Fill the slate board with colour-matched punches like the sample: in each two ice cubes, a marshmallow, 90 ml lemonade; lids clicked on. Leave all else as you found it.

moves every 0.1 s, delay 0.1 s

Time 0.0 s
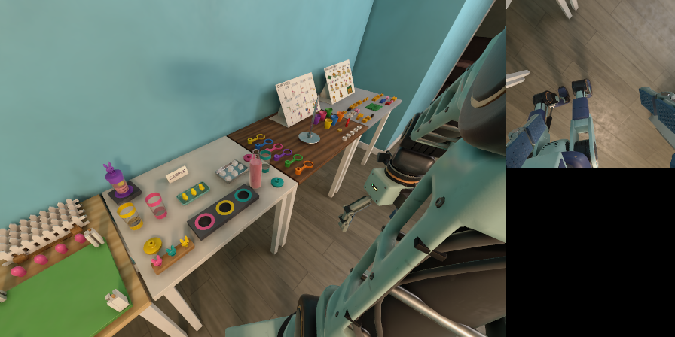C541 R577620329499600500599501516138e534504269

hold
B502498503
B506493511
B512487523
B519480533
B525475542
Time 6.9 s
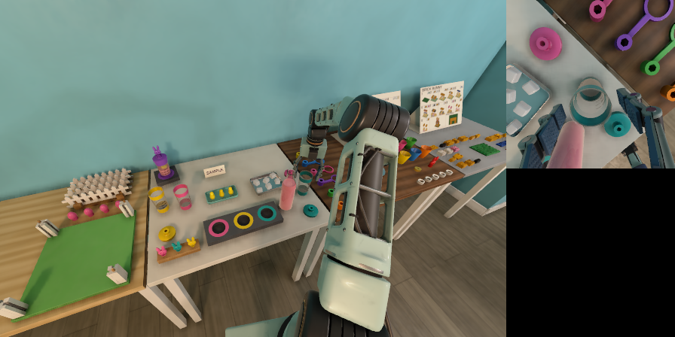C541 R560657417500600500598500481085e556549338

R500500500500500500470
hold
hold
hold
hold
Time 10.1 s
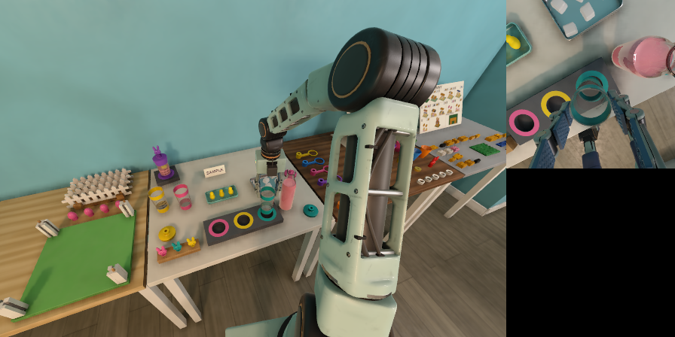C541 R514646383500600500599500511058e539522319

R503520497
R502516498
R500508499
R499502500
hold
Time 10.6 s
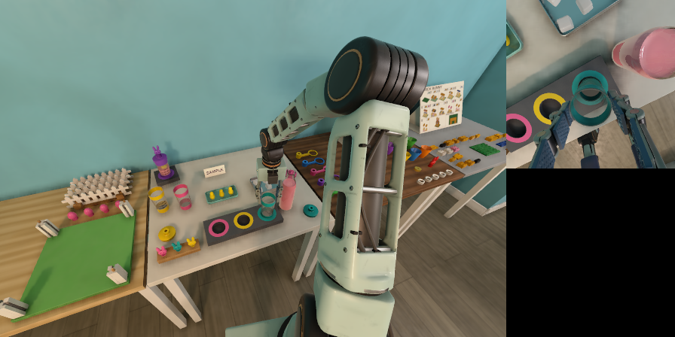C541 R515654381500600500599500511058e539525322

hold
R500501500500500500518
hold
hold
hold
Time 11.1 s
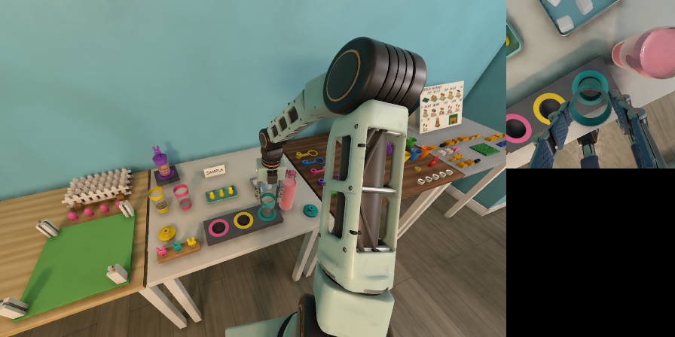C541 R515654381500600500599500511066e539525322

hold
hold
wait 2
R500488500500500500509
R498475501
R493464502
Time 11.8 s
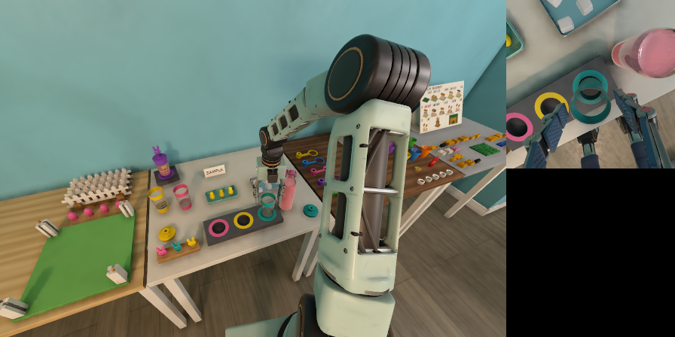C542 R515651381500600500599500511079e539524321

R486461503
R473466504500498500500
R460474506501495501500
R452487508501494501500
R448495509500493500500
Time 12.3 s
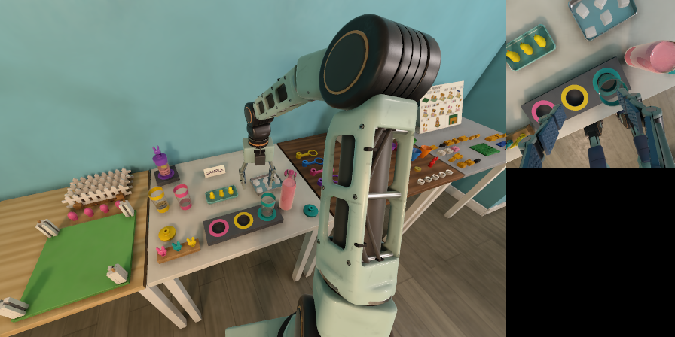C541 R499633384499600501599500516085e533520316

R446500509500493500500e482513519
R446501509501493501500e482514518
R447501509502493501500e478515517
R446500508502493501500
R446500508501493501500
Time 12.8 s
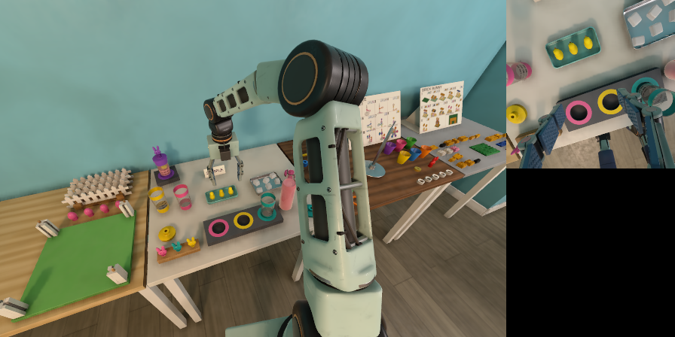C541 R473634388499600502596500528085e524526324

R447500509501493501500
R447501510501493501500
R445501509502493501500
R446501508502493500500
R448502508502494500500
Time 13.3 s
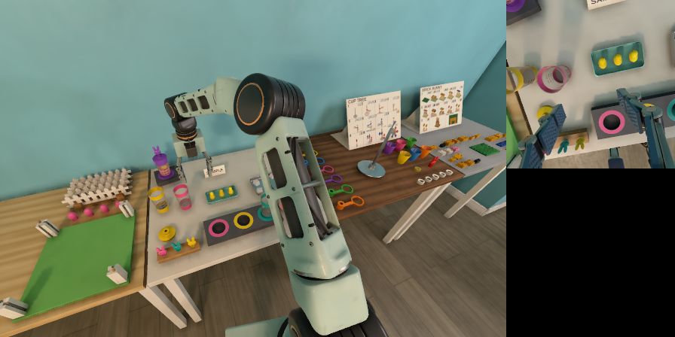C542 R443634393498600503592500540085e507538332

R453511508501494501500
R460520507501494501500
R477524505502495501500
R490522502502496501500
R499513501
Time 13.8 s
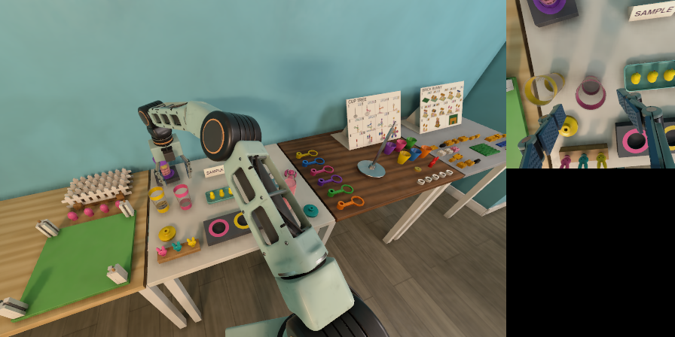C542 R424642396498600505587500550085e490555335

hold
hold
hold
R500506500498494499500
R501513499496489497500
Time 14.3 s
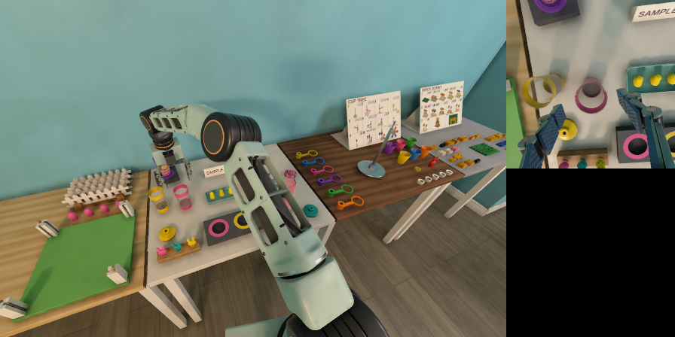C541 R423644396497600505586500551085e490555336

R501521498496489497500
R500523498498492498500
R500522499
R500519500
R500511500e502507504
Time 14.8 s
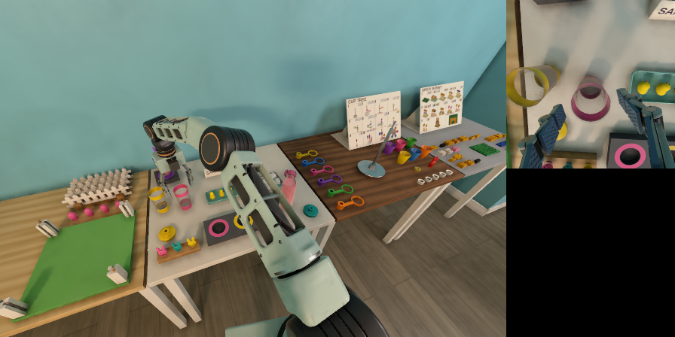C541 R424655396500600500578500563085e487564338

R500503500e503504504
Re502500501
hold
hold
R500500500500500500470
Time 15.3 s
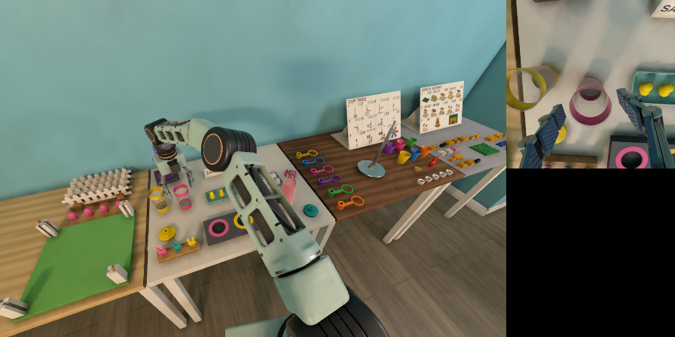C541 R424656396500600500578500563085e488565339

hold
hold
hold
hold
hold
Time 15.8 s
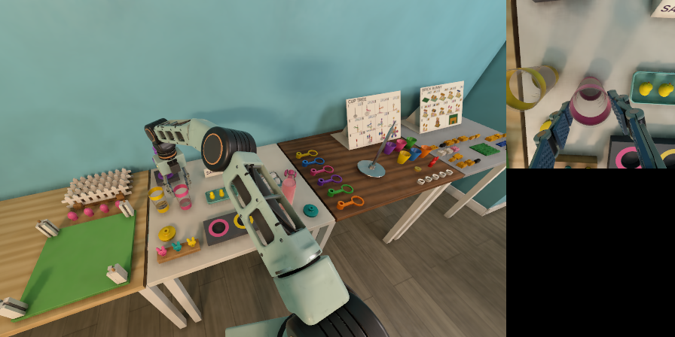C541 R424656396500600500578500563057e488565339

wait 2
R501490500
R503480498
R512474491500501500500
R522477483499502500500
R531484476499503500500
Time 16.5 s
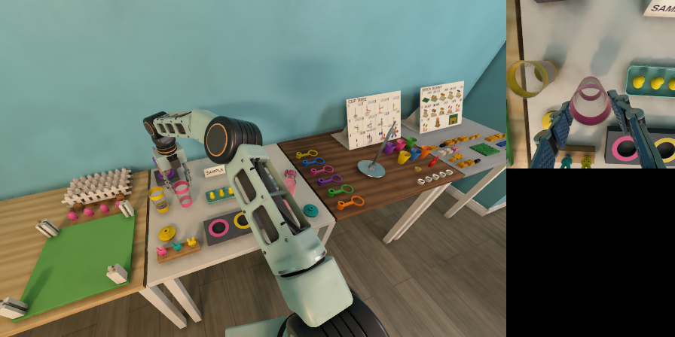C542 R427648393500600501578499562057e491559338

R537493472500504500500
R538499470500504500500
R539500470499504500500
R538500470498504500500
R539500470499504500500
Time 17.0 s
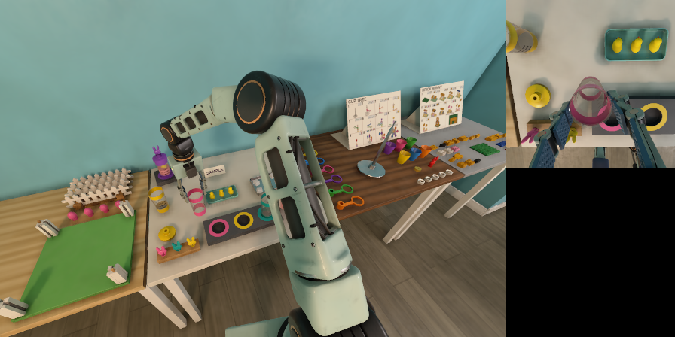C542 R447646378500600501583500556057e507537331

R536501471499504499500
R534501473499503499500
R526500480499503500500
R518500486
R509500493499501499500
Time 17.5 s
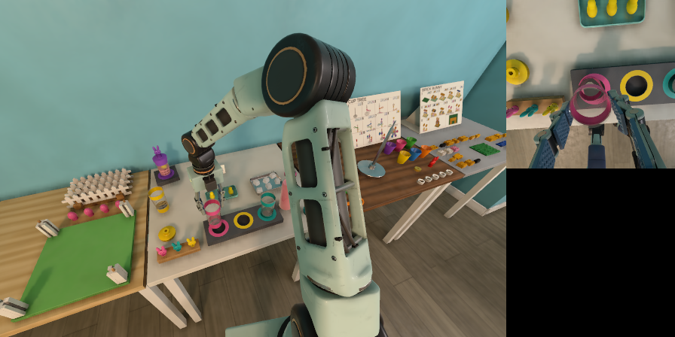C541 R465646364499600501586501551057e519523319

R503500498
hold
hold
R501509499
R502518499
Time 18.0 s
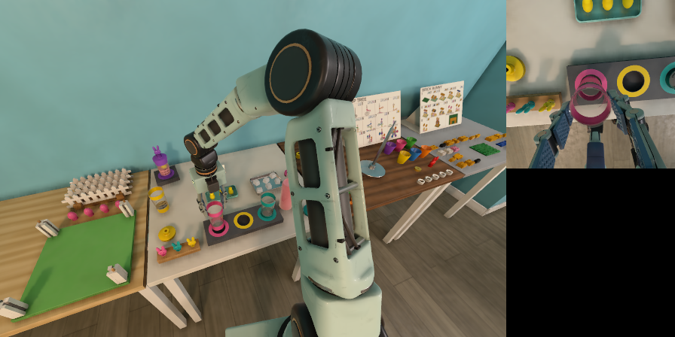C541 R466646364500600500586500551057e519523319

R502520499e499508511
R500515500
R500509500
hold
hold
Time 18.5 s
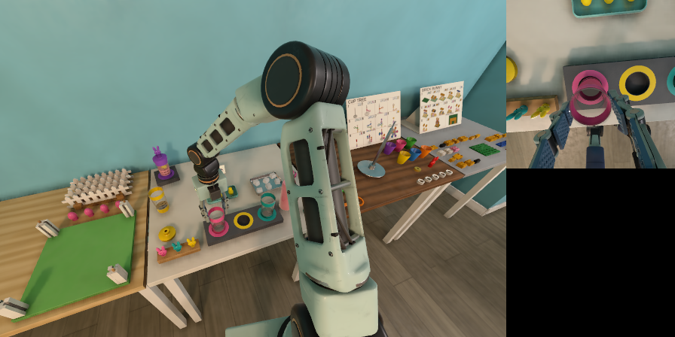C541 R466654364500600500586500551057e518526323

R500501500500500500518
hold
hold
hold
hold
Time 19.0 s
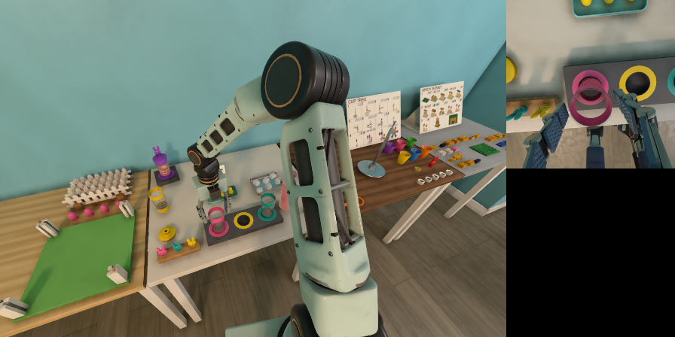C541 R466654363500600500586500551076e518526323

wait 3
R500488500500500500509
R498474501
R493463503
R485461507
R472467512500498501500
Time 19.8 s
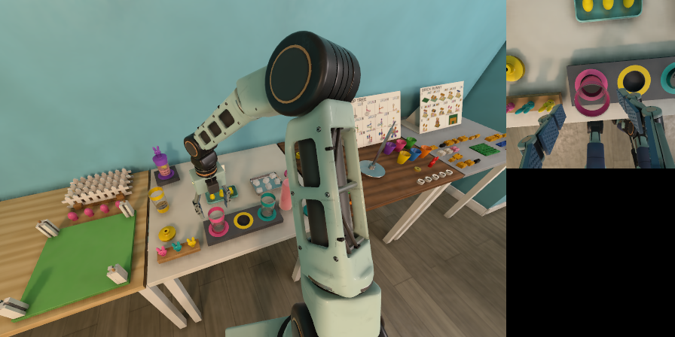C541 R465645364500600500586500551085e519523319

R461476516501496501500
R453487520502494501500
R450496521502494502500
R449501522502494502500
R449501522502495502500
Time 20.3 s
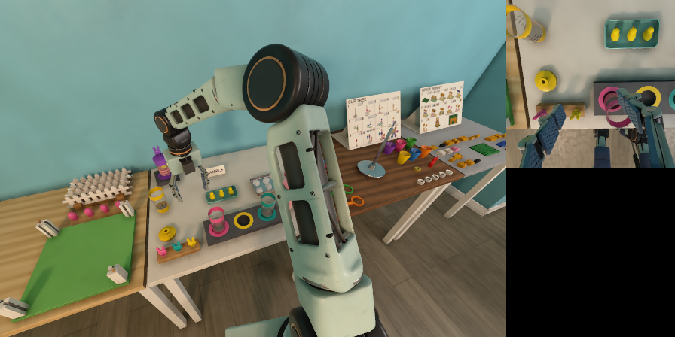C541 R444633373498600502582501557085e510528323

R448501521503495502500e468533517
R448501522503494502500
R448501522503494502500
R449502522503494502500
R454510520503495502500
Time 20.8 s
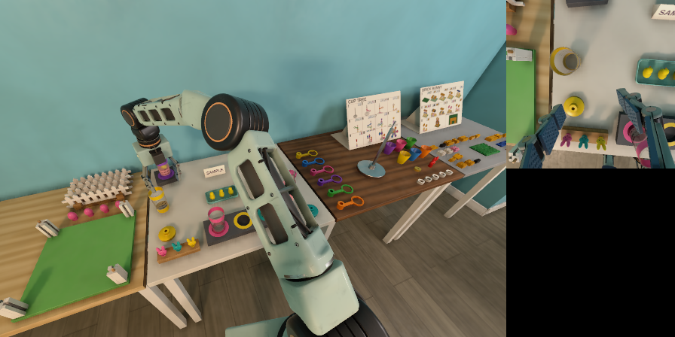C542 R416634384495600504576501565085e490548332

R461520517503495502500
R475525511503496502500
R490522505503497502500
R498512503
hold
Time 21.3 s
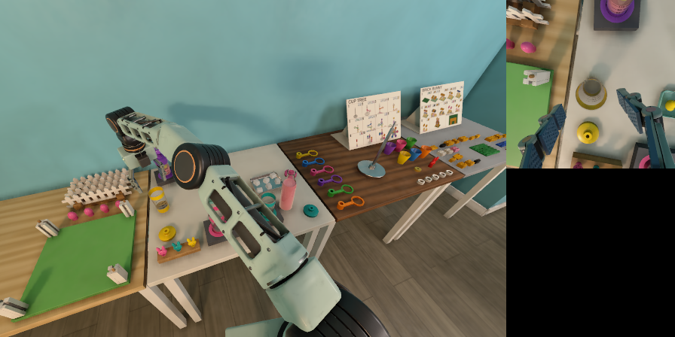C542 R400643391492599507570500571085e474569332

hold
hold
R500509500
R499518500
R499523500
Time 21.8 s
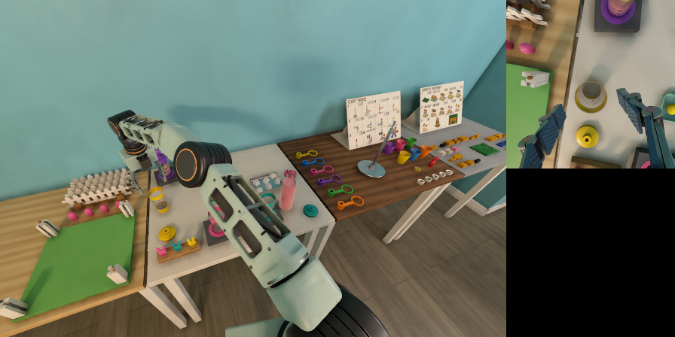C541 R399645391491599508570500572085e475569332

R499521500
R500519499
R500516500
R500509501
hold
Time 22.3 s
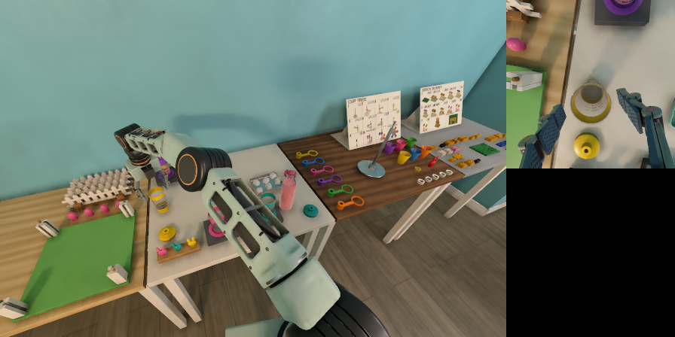C541 R399656391491599508570500572085e474573333

hold
hold
R500500500500500500470
hold
hold
hold
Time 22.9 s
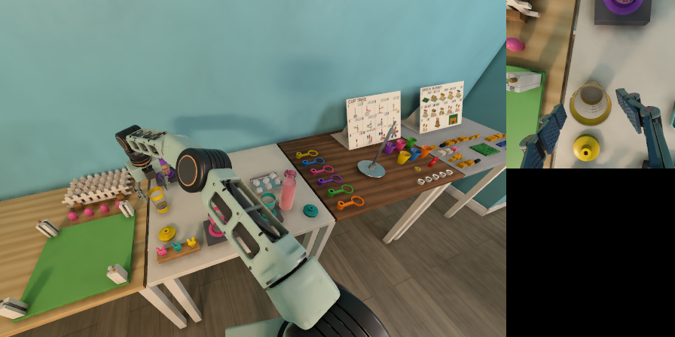C541 R399657391491599508570500572078e474574333

hold
hold
hold
hold
R502488500
R507476501
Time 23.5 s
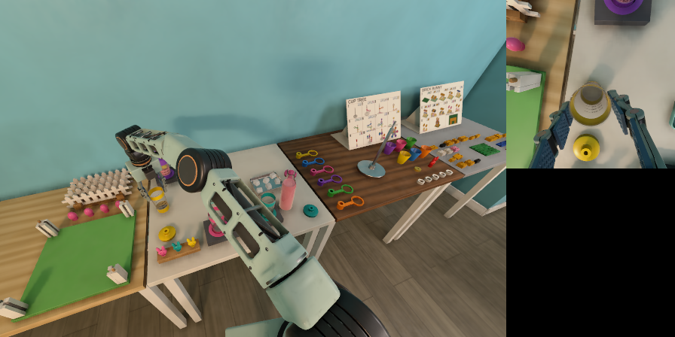C542 R399656391491599508570500572058e474574333

R522471504500502500500
R538477507499505500500
R550484510499506500500e542463510
R554491511499507500500
R554496509499507500500
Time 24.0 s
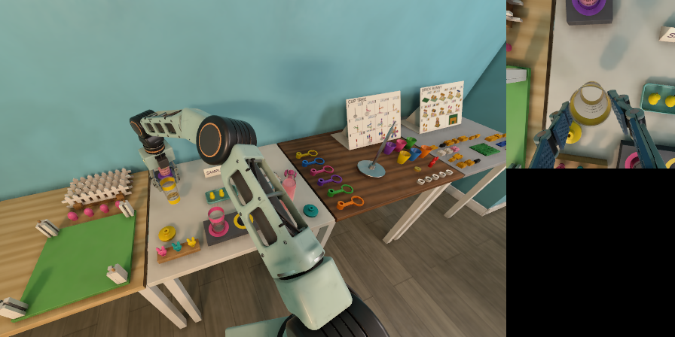C541 R417645395492599509575500567058e487557336

R555496507499507499500
R556496504500507499500
R555496498500508500500
R554497491500508500500
R553498485499507499500e533473486
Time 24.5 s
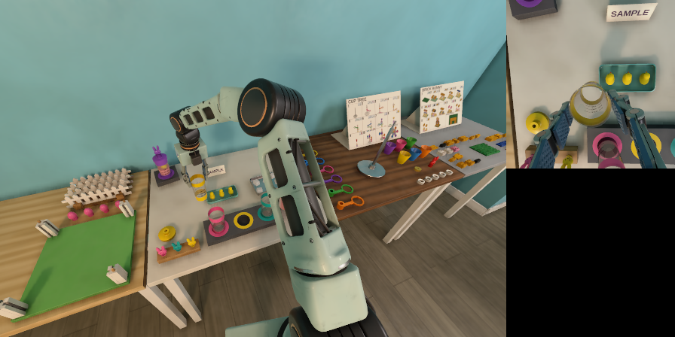C542 R449643396493599511584500554058e512538333

R552498479499507499500e531473482
R549499474499507499500e528473477
R546499470499507499500
R545499468499507500500
R545500468499507500500
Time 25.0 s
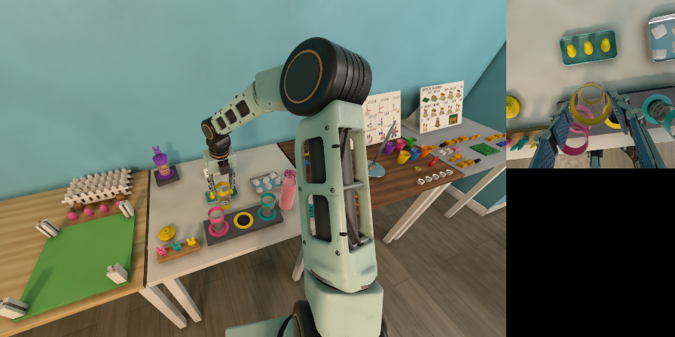C542 R474642383495599511590500544058e524525323

R541502471499507499500
R531508479499506499500
R519511489
R510509496500502500500
R503503499500501500500
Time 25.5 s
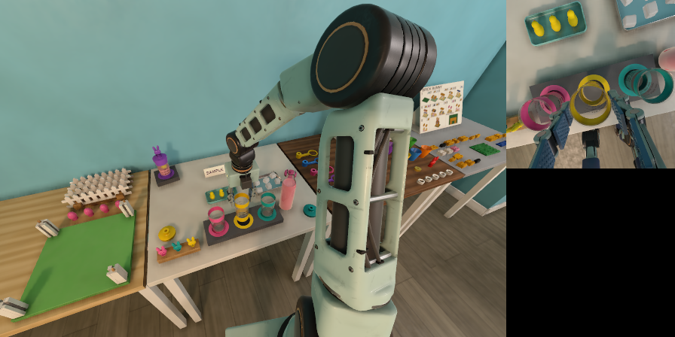C542 R491646372496599511594500535058e531517312

R500500500
hold
R500502500
R500509500
R500517500
